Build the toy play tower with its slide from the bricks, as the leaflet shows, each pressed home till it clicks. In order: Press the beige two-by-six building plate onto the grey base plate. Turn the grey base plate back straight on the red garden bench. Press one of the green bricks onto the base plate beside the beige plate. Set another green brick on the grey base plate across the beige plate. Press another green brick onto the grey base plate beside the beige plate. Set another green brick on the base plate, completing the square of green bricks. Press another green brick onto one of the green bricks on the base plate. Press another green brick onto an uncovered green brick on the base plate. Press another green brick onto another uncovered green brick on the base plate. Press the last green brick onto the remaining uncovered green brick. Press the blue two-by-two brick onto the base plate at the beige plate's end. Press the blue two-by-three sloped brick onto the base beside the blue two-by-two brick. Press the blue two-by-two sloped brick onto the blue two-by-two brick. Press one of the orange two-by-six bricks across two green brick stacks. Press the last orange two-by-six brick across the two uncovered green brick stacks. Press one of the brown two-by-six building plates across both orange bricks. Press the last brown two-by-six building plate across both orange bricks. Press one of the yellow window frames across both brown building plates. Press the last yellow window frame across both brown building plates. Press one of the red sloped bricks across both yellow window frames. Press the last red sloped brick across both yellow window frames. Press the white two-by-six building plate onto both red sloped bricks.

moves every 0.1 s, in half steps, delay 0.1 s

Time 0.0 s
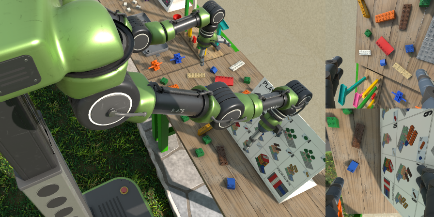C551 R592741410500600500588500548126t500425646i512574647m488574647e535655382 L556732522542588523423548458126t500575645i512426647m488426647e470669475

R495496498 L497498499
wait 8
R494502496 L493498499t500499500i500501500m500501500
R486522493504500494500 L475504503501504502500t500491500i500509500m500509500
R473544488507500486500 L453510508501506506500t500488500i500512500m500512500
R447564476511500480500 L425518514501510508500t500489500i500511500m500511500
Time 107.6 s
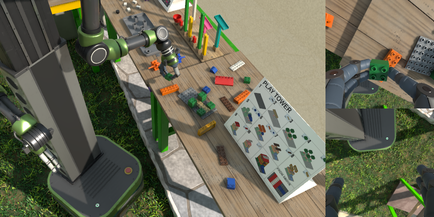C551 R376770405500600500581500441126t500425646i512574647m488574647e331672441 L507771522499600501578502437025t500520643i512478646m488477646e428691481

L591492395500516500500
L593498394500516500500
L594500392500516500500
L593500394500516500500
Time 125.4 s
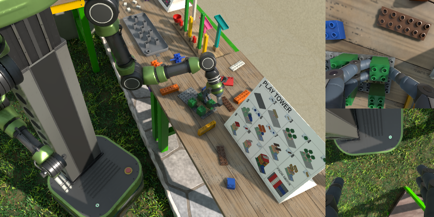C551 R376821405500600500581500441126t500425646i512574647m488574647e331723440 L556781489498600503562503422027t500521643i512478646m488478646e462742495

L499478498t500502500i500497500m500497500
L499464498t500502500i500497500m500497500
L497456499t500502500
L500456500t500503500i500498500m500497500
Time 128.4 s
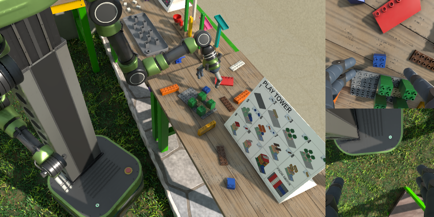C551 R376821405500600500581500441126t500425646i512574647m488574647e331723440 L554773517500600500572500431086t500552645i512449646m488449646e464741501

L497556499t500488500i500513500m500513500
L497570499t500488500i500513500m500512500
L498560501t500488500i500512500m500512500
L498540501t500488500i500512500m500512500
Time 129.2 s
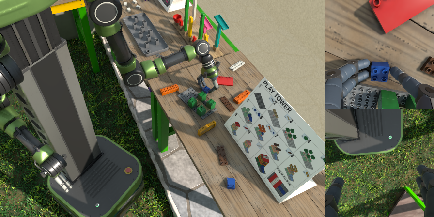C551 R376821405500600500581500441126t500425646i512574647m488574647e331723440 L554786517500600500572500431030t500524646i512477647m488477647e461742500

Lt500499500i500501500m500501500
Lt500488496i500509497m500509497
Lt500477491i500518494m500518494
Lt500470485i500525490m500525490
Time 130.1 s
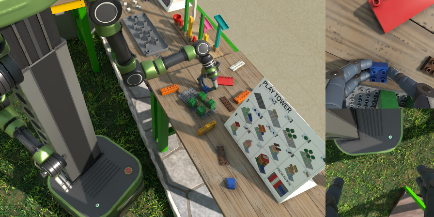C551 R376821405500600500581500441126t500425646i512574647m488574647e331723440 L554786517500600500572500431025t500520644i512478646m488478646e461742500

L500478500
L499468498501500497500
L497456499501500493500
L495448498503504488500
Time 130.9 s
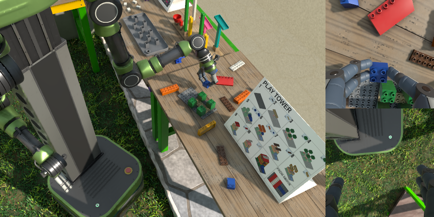C551 R376821405500600500581500441126t500425646i512574647m488574647e331723440 L553774517520598504560491421025t500520644i512478646m488478646e453743497

L485484491539576456500
L485488491544578461500
L485490491550578469500
L485492491554578473500
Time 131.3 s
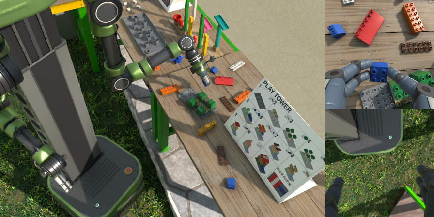C551 R376821405500600500581500441126t500425646i512574647m488574647e331723440 L551771516549587510515503401025t500520644i512478646m488478646e444744494

L484492490557578481500
L484494490560576488500
L484494490562576496500
L484496490564574502500
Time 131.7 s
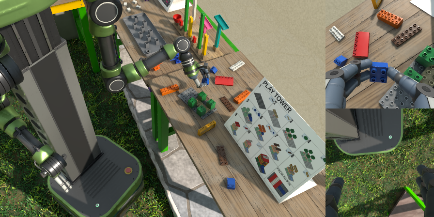C551 R376821405500600500581500441126t500425646i512574647m488574647e331723440 L549770514564576512471539412025t500520644i512478646m488478646e441744492

L484496490564574506500
L483496488566574510500
L483496488565572512500
L483496488565572512500
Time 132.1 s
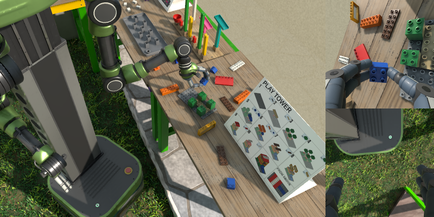C551 R376821405500600500581500441126t500425646i512574647m488574647e331723440 L546769512568573511437565457025t500520644i512478646m488478646e440744492

L484498490565572512500
L484498490565574512500
L484500490565574512500t500474488i500526489m500526489
L482500490564574515500
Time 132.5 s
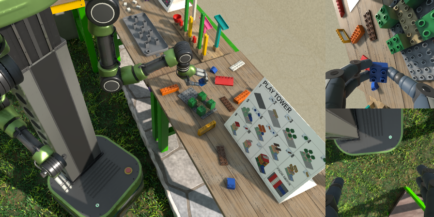C551 R376821405500600500581500441126t500425646i512574647m488574647e331723440 L543769511567573510426566516025t500520644i512478646m488478646e437743493

L484500490562574516500
L484500490561574519500
L484500490558576522500
L484500490555576525500
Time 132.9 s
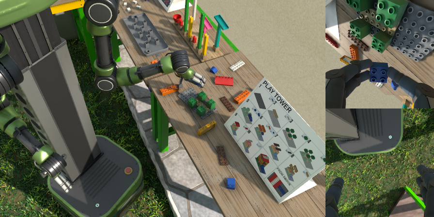C551 R376821405500600500581500441126t500425646i512574647m488574647e331723440 L540769509564576508442542570025t500520644i512478646m488478646e431743494

L487500491549576535500
L490500492539574544500
L492500493530574552500
L493500494524574557500
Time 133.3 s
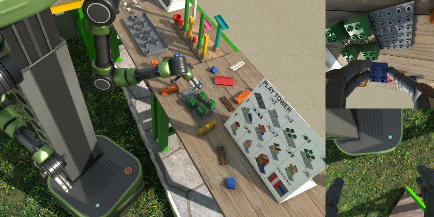C551 R376821405500600500581500441126t500425646i512574647m488574647e331723440 L537769507548588504478508597025t500520644i512478646m488478646e433743494

L492502493519576557500
L490504493515580553500
L490506493510586546500
L490506493506590537500
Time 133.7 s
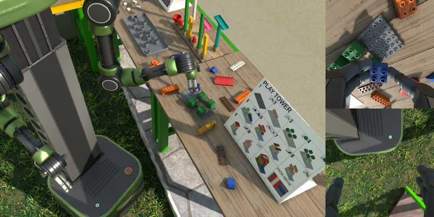C551 R376821405500600500581500441126t500425646i512574647m488574647e331723440 L535770506516599500526496596025t500520644i512478646m488478646e441744493

L491508495503582525500
L492508497499570518500
L494508496498554510500
L497508497498540505500
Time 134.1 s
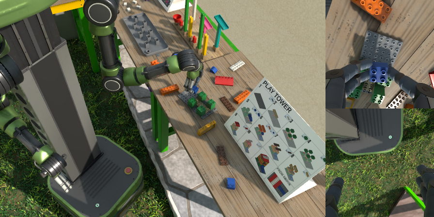C551 R376821405500600500581500441126t500425646i512574647m488574647e331723440 L534772505499600497569503572025t500520644i512478646m488478646e441744493

hold
L500502500500510500500
hold
hold
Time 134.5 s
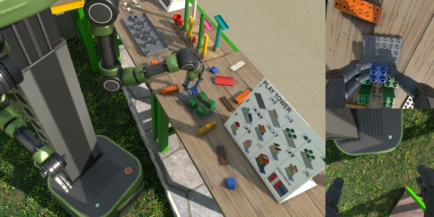C551 R376821405500600500581500441126t500425646i512574647m488574647e331723440 L533773504497600497578504562025t500520644i512478646m488478646e440744493

hold
L497518499500502500500
L499536498498504501500
L499550498498504501500
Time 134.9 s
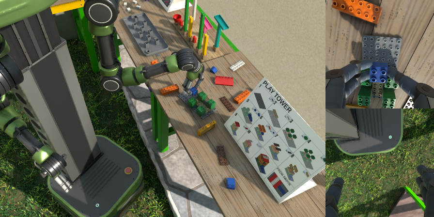C551 R376821405500600500581500441126t500425646i512574647m488574647e331723440 L533776504497600497579505561025t500520644i512478646m488478646e439744493

L500550500498504501500
L500538500500504500500
L502524499
L501512497t500475489
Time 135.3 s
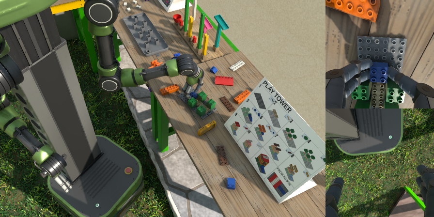C551 R376821405500600500581500441126t500425646i512574647m488574647e331723440 L534783504496600497581505559025t500520644i512478646m488478646e437744493

L499508498
hold
L498506501
L498510501
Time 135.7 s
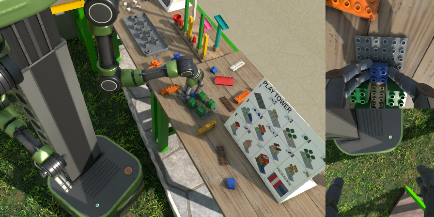C551 R376821405500600500581500441126t500425646i512574647m488574647e331723440 L534784504496600497581505559024t500520644i512479646m488478646e437743493

L497516499
L497522499
L497524499
L496528500
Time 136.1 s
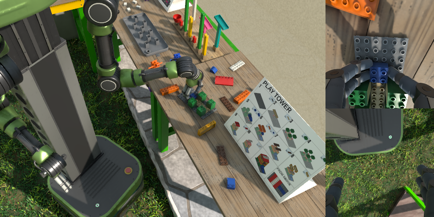C551 R376821405500600500581500441126t500425646i512574647m488574647e331723440 L534785504497600497581504559024t500520644i512479646m488479646e436743493

L496532500t500472486i500523491m500524491
L496532500
L496530500
L497518499
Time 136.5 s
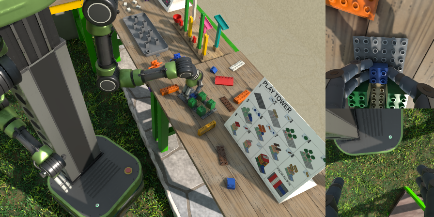C551 R375821405500600500581500441126t500425646i512574647m488574647e331723440 L534786504498600497581503559024t500519643i512479645m488478646e436743493

L497508499
L499506498
hold
hold
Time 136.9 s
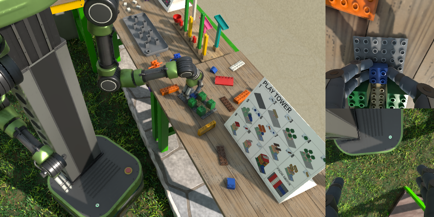C551 R376821405500600500581500441126t500425646i512574647m488574647e331723440 L534785504497600497581505558024t500519643i512479646m488478646e437744493

L497502499t500479492i500518494m500519494
L499500498t500493498i500506499m500507499
L500496500t500501500i500499500m500499500
L500492500500500500500t500502500i500498500m500498500
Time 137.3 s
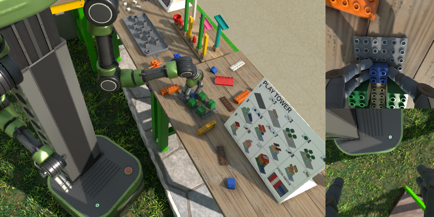C551 R376821405500600500581500441126t500425646i512574647m488574647e331723440 L534785504496600497581505559026t500521643i512478646m488477647e437744493

Lt500503500i500497500m500497500
L500494500t500503500i500497500m500497500
L500496500
Lt500503501i500497500m500498500
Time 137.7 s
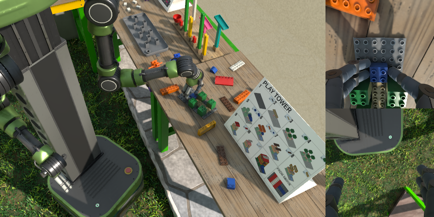C551 R376821405500600500581500441126t500425646i512574647m488574647e330723440 L534784504496600497581505559033t500524643i512474646m488474647e437743493

Lt500504501i500497500m500498500
Lt500504501
Lt500504501
Lt500506501i500496500m500496500
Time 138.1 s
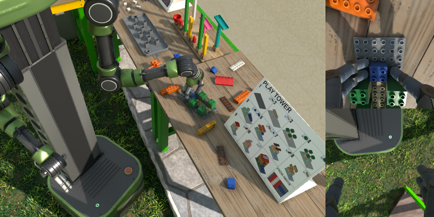C551 R376821405500600500581500441126t500425646i512574647m488574647e331723440 L534784504496600497581505559040t500528645i512472646m488472647e437743493

L498496501t500513501i500488500m500488500
L498488501t500520500i500480500m500480500
L500478500t500519500i500481500m500481500
L501468497t500512500
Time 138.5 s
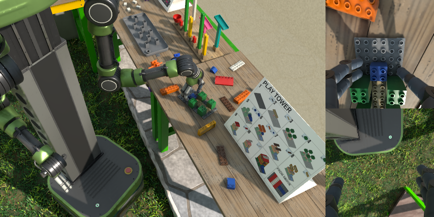C551 R376821405500600500581500441126t500425646i512574647m488574647e331723440 L534782504497600497581505559075t500547646i512455647m488455647e437744493

L501456493500502500500
L504448480500506500500
L515448450499512498500
L523456415499516498500
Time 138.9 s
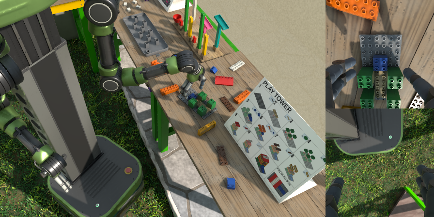C551 R376821405500600500581500441126t500425646i512574647m488574647e331723440 L535774501497600497583504556085t500552646i512449647m488449647e440744493

L533472384501522497500
L540488366502526499500
L542498356499528498500
L543500351499528498500
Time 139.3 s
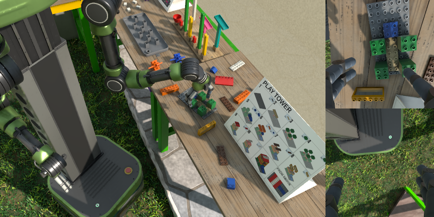C551 R376821405500600500581500441126t500425646i512574647m488574647e331723440 L541770478498600498590503543085t500552646i512449647m488449647e448744492

L543500351499528498500
L543500351499528498500
L543500353499528498500
L542502354497528499500
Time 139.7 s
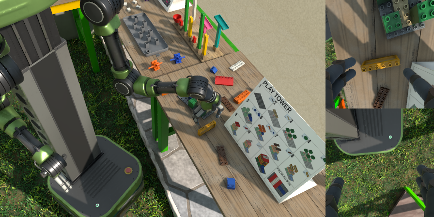C551 R376821405500600500581500441126t500425646i512574647m488574647e331723440 L549771451498600499596502526085t500552646i512449647m488449647e460742484

L542502354499528498500
L542502354499526498500
L543502353499526498500
L543502353499528498500
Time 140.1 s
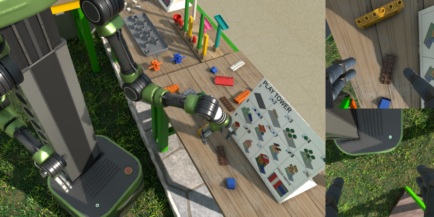C551 R376821405500600500581500441126t500425646i512574647m488574647e331723440 L556771424498600500600501510085t500552646i512449647m488449647e472736472

L543502353498528496500
L541502357498528496500
L537502373499524498500
R498500501 L531502394497520499500
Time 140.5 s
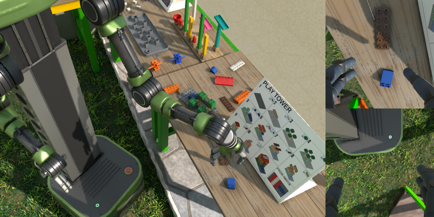C551 R376821405500600500581500441126t500425646i512574647m488574647e331723440 L564772398499600501600501492085t500552646i512449647m488449647e483726456

L524504421497516499500
L516508447497512499500
L510506474
hold
